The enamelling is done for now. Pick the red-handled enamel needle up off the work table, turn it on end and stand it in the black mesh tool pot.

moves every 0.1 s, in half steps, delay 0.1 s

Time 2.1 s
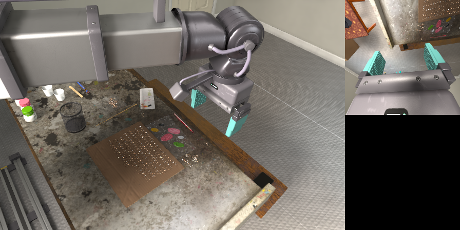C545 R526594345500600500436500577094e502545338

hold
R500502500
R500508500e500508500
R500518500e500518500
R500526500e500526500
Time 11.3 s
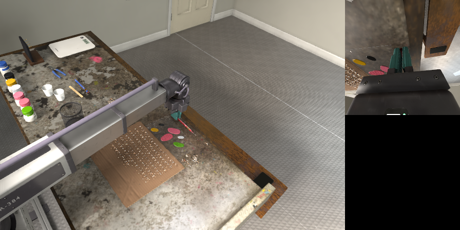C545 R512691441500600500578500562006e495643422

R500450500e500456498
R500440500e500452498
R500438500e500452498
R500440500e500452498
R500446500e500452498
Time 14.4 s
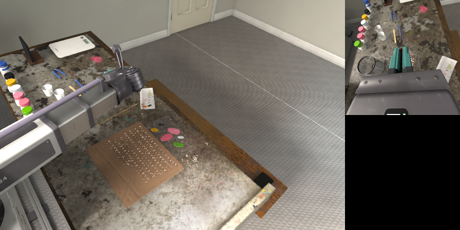C545 R439644447437540566572500569006e455625395

R398444449524494523500
R400450447521492522500
R406458445517492519500
R415468449513494513500
R431480456508496508500
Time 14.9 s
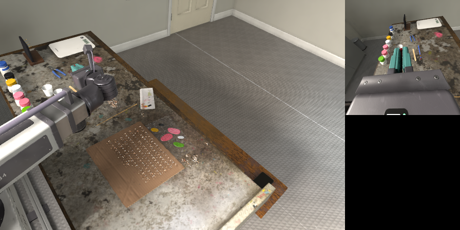C545 R414632435428514568569500573006e436625381

R445488465505496505500
R466492477503496503500
R478496486
R490498494
hold
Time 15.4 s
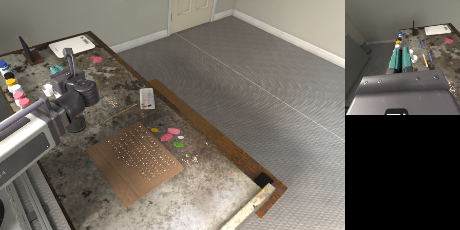C545 R402628427426507567567500574006e426625373

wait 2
R500504500
R500514500e500514500
R500530500e500530500
R500546500e500542500
R500558500e500548500
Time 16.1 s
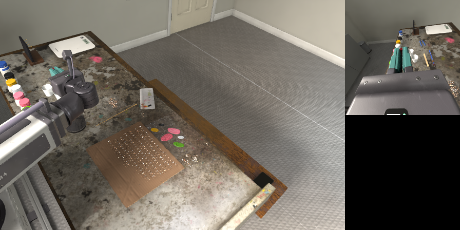C545 R402631427426508566567500575006e425627373

R500560500e500548500
R500556500e500548500
R500556500e500548500
R500554500e500548500
R500552500e500548500
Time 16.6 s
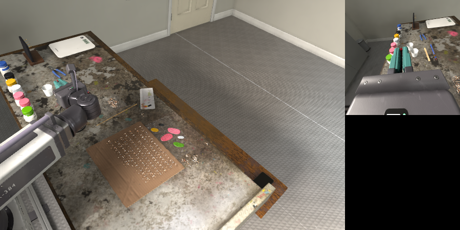C545 R402644427426509566567500575006e425640373

R500552500e500546500
R500548500e500548500
R500536500e500542500
R500518500e500524500
hold
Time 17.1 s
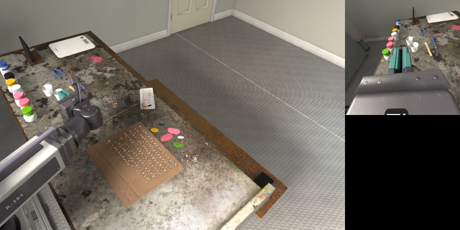C545 R402656427426508566567500575006e425652373

hold
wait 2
R500500500500500500515
R500500500500500500514
hold
hold
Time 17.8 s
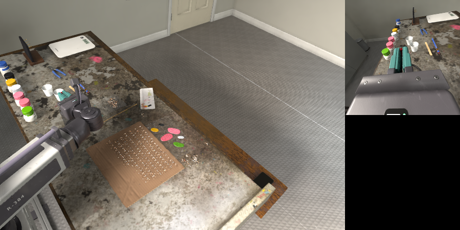C545 R402656427426507566567500575006e425653373

hold
hold
R505500495500498500510
R515500484
R530500471500496500520
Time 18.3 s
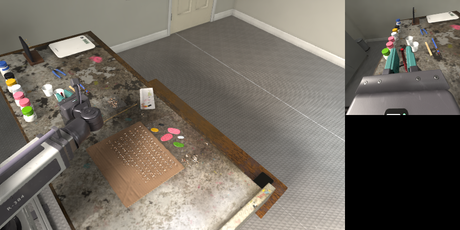C545 R402656426425508566566500575020e426653373

R546500457500494500500
R558500448500492500525
R561500445500490500500
R554500449500492500500
R542502460500494500500
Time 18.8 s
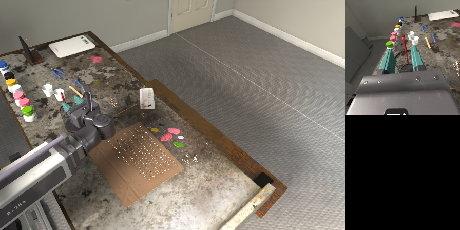C545 R414656415422507562562500578043e436653366

R527502473
R514500489500496500500
R503500497500498500500
hold
hold
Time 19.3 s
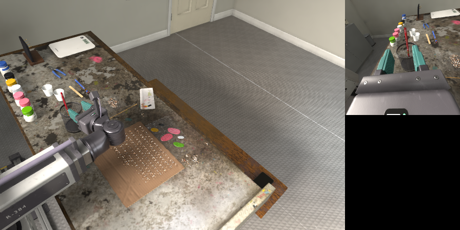C545 R420656409420507559560500580045e442653362

hold
hold
hold
hold
hold
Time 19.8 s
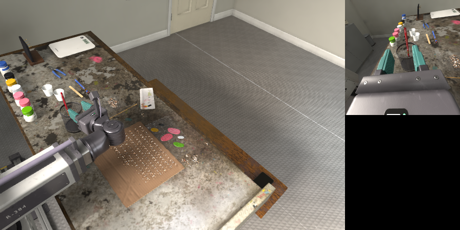C545 R420656409420508560560500580045e442653362

hold
hold
hold
hold
hold
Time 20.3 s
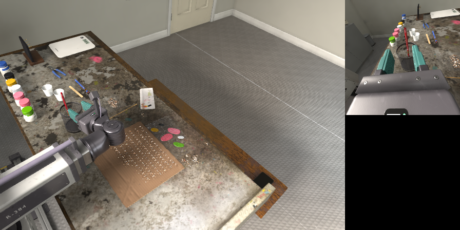C545 R420656409420508560560500580045e442653362

done
